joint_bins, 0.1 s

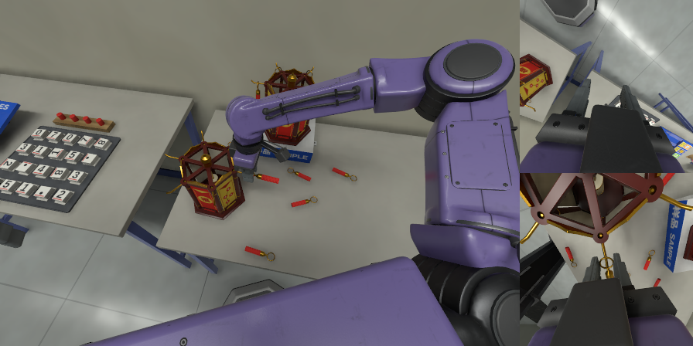R joints 113 28 63 108 -51 -82 34, 445 -68 200, 0 1 -100, 88 -47 -1, 26. L joints 93 104 107 128 -28 -134 -104, 330 420 323, 0 0 -100, 0 100 0, 56. Torso joints 812. Base. Head -14 57. Camera 118 -16 714, 52 -13 -84, -24 -97 0

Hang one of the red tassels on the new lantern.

126 127 128 127 127 129 128 62 128 128 128 128 128 128 128 151 128 128 128 128 128 128
